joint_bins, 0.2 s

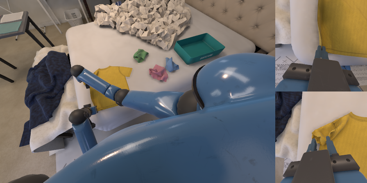R joints -34 46 59 -11 -77 21, 685 146 70, 48 11 -87, 23 -97 0, 35. L joints -8 -13 137 2 -95 -3, 419 163 36, 47 -9 -88, -20 -98 0, 3. Torso joints 468. Base. Camera 88 -29 691, 42 -22 -88, -45 -89 0

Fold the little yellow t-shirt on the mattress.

127 130 122 128 132 129 95 128 128 128 128 128 128 12 128 128 128 128
